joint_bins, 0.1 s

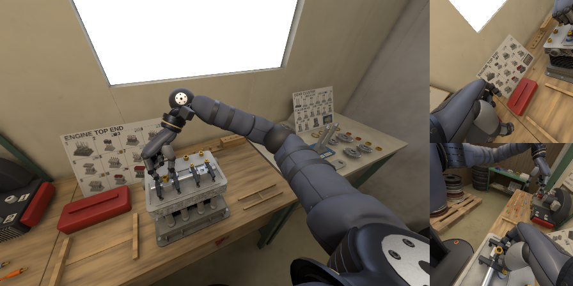R joints 80 26 -65 92 116 -85 -18, 428 -3 290, -38 -2 -93, -7 100 0, 5, tips 16 33 125, 16 60 126, 7 45 62, -10 43 56, -22 42 51. L joints 100 83 -73 110 98 -77 4, 470 371 351, -1 0 -100, -91 42 1, 43, tips 15 -7 125, 15 -87 126, 6 -43 74, -10 -40 66, -21 -39 60. Torso joints 682. Base. Head -23 39. Camera 129 -33 625, 72 -31 -63, -39 -92 0

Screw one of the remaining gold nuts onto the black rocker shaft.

127 133 128 135 124 136 140 0 128 128 128 128 128 128 128 128 128 128 128 128 128 128 128 128 128 128 128 128 128 128 113 128 128 128 128 128 128 128 128 128 128 128 128 128 128 128 128 128 128 128 128 128
